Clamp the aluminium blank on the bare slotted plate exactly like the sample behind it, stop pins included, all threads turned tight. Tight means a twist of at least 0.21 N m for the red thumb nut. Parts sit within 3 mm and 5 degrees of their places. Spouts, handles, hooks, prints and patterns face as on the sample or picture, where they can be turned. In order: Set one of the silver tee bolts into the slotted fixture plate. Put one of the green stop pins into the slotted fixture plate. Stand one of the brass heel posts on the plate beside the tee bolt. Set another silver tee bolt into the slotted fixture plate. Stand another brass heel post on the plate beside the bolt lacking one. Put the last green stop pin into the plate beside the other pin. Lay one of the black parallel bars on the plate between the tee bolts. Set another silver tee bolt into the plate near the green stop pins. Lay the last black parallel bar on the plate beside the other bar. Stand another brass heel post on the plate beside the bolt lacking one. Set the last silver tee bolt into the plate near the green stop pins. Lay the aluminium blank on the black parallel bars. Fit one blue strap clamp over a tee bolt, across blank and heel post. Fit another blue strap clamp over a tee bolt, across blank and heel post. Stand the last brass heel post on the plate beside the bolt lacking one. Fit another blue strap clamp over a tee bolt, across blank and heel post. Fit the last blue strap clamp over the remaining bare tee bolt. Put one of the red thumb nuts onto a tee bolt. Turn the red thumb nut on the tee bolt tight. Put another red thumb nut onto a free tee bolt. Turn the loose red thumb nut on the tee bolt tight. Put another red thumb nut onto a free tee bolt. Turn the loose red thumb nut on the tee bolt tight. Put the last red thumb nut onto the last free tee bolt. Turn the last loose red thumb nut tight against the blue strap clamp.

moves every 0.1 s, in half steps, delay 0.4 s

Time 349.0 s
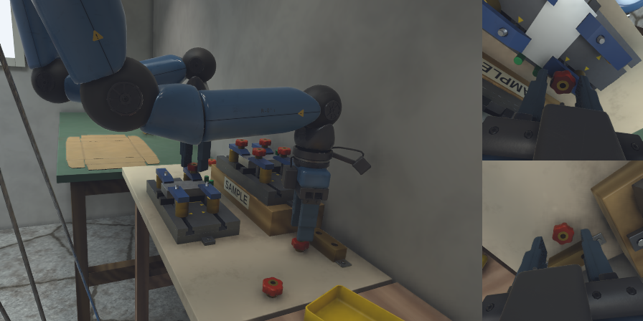C515 R533571399500600500495500600048e460510365 L476559446500600500416501554040e397515447

L500500500500384500500
L500500500500384500500
L500500500500386500500
L498500500500386500500
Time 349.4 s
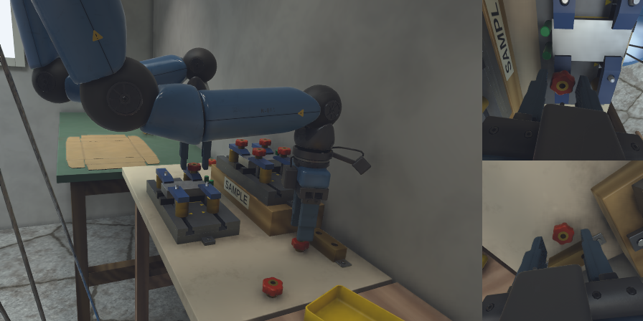C515 R533571399500600500495500600048e460510365 L476559446500600500408500460040e397515447

L498500500500384500500
L500500500500384500500
L500500500500386500500
L500500498500386500500
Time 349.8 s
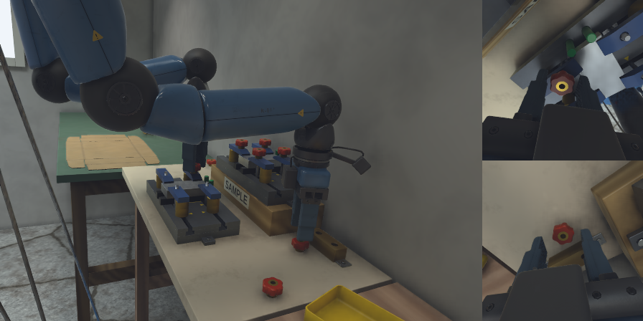C515 R533571399500600500495500600048e460510365 L476559446500600500462500407040e397515447

L500500498500384500500
L500500500500384500500
L500500500500386500500
L500500500500386500500
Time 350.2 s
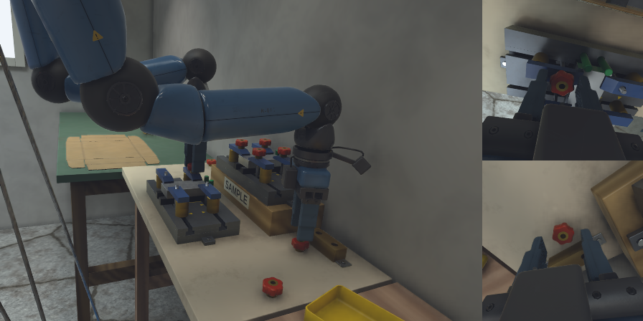C515 R533571399500600500495500600048e460510365 L475559446500600500557500418040e397515447

L500500500500384500500
L500500500500384500500
L500500500500386500500
L500500500502386500500
